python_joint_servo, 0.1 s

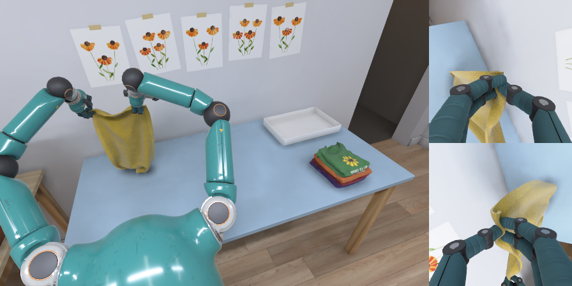R joints 156 54 -77 81 87 -90 -103, 616 -58 404, 67 8 -74, -72 29 -63, 0, tips 0 -5 141, 12 8 144, -12 7 145. L joints 150 60 -77 74 -96 84 22, 685 150 401, 70 -5 -71, 64 -40 66, 0, tips 0 4 143, 12 0 142, -12 -10 146. Torso joints 322. Base. Camera -313 -127 843, 77 -21 -60, -30 -95 -6
right.servo_j([2.716, 0.941, -1.340, 1.419, 1.523, -1.563, -1.792])
right.gripper.move(0.000)
right.move_thumb(0.000, -0.005, 0.141)
right.move_index(0.012, 0.008, 0.144)
right.move_middle(-0.012, 0.007, 0.145)
left.servo_j([2.621, 1.052, -1.335, 1.287, -1.683, 1.474, 0.390])
left.gripper.move(0.000)
left.move_thumb(0.000, 0.004, 0.143)
left.move_index(0.012, 0.000, 0.142)
left.move_middle(-0.012, -0.010, 0.146)
torso.move(0.322)
base.move(0.000, 0.000, 0.000)

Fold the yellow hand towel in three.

right.servo_j([2.705, 0.961, -1.286, 1.389, 1.453, -1.573, -1.923])
right.move_thumb(0.000, 0.016, 0.127)
right.move_index(0.012, -0.012, 0.134)
right.move_middle(-0.012, -0.012, 0.134)
left.servo_j([2.653, 1.051, -1.314, 1.298, -1.697, 1.473, 0.511])
left.move_thumb(0.000, -0.005, 0.138)
left.move_index(0.012, 0.002, 0.142)
left.move_middle(-0.012, 0.003, 0.141)
